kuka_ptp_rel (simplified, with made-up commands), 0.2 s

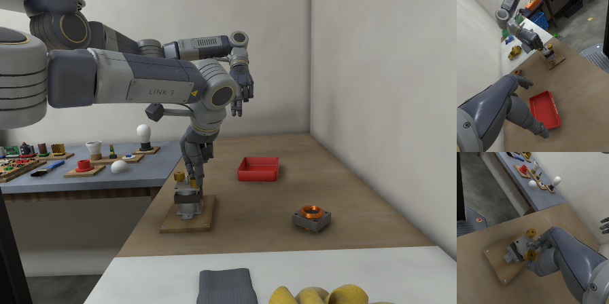R joints -14 69 -79 44 104 -75 -82, 416 180 100, 1 0 -100, -68 73 0, 10, tips 13 30 124, 15 65 126, 7 45 63, -10 43 56, -22 42 51. L joints 77 81 -77 48 111 -101 -100, 419 526 206, 0 0 -100, -28 96 0, 96, tips 15 12 123, 24 -105 124, 6 -106 125, -10 -40 66, -21 -39 60. Torso joints 627. Base. Camera 692 -389 326, -31 91 -26, 95 30 -6

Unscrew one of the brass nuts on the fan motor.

R: PTP_REL {A1 -0.32, A2 0.12, A3 0.15, A4 -0.48, A5 0.06, A6 -0.18, A7 -0.09}
R: GRIP(11.5)
R: SET_thumb({thumb_x -0.7, thumb_y -2.9, thumb_z 0.1})
R: SET_index({index_x 0.2, index_y 3.7, index_z 0.0})
L: PTP_REL {A1 -0.38, A2 0.00, A3 -0.05, A4 -0.77, A5 -0.03, A6 -0.08, A7 -0.37}
